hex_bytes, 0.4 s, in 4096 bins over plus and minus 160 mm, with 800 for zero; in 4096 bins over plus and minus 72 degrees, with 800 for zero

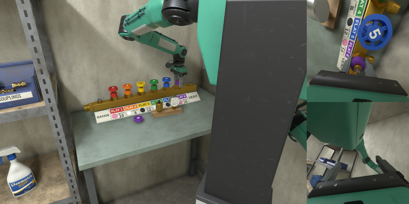R 326 278 664, -75 -60 28, 58 -41 70, 110. L 144 503 1246, 0 100 0, -50 0 87, 38. Base. Camera 609, -1 45 89, 100 2 0

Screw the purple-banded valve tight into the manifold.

7FD8038008008008000007F27FC7F77FD800D25BFA800800800
